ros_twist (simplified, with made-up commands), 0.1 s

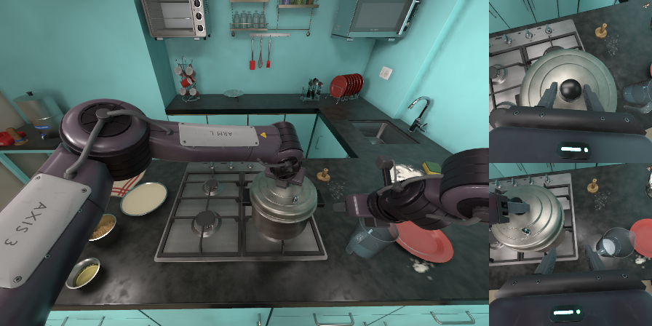R 450 -287 1164, 58 1 -82, 1 -100 0, 56. L 595 -143 1126, 53 -22 -82, -38 -93 0, 50. Base. Head 0 39. Camera 141 -3 1571, 78 0 -63, 0 -100 0

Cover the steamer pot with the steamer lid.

right_twist: {linear: {x: 0.003, y: -0.001, z: -0.001}, angular: {x: 0.00, y: 0.00, z: 0.00}}
right_gripper: {position: 0.056}
left_twist: {linear: {x: 0.000, y: 0.000, z: -0.005}, angular: {x: 0.00, y: 0.00, z: 0.00}}
left_gripper: {position: 0.062}
cmd_vel: {linear: {x: 0.000, y: 0.000}, angular: {z: 0.00}}
head: {pan: 0.00, tilt: 0.00}
